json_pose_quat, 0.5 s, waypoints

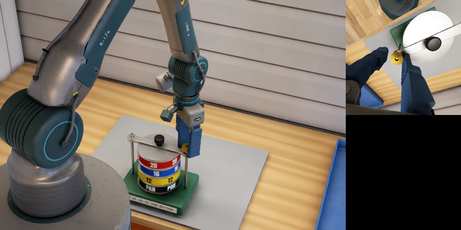R 380 -285 204, -1 0 -100, 88 48 0, 37. Base. Camera -833 -267 1203, 80 1 -60, 3 -100 2
{"arm": {"position": [0.380, -0.285, 0.204], "rotation": [0.004, -0.509, -0.861, 0.000], "gripper": 0.037}, "base": [0.000, 0.000, 0.000]}

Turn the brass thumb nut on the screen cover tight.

{"arm": {"position": [0.364, -0.276, 0.204], "rotation": [0.001, 0.043, -0.999, -0.004]}}
